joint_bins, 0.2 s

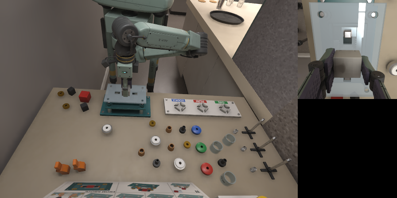R joints -90 106 51 134 50 104 24, 476 75 120, 0 -1 -100, 98 21 0, 40. Torso joints 577. Base. Camera 929 219 571, -68 -6 -73, -19 98 9

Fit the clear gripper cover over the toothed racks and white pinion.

123 132 132 130 128 121 132 65 128 128 128 128
